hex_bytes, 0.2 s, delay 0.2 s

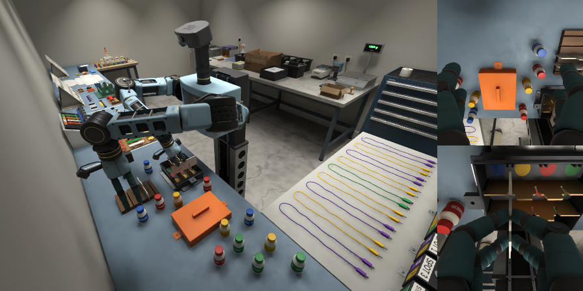R -211 634 768, 23 95 18, -62 0 78, 0, tips 19 -6 130, 19 7 130, -19 6 130, -19 -6 130. L -303 463 434, 0 100 0, -62 0 79, 112, tips 19 66 131, 19 -66 131, -19 -66 131, -19 66 131. Base. Camera 768, -2 57 82, 100 3 0

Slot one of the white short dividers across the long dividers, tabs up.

8388038A08007F57F4FFF800800800800800800800800800800800800800800800800800800000800800800800800800800800800800800800800800800
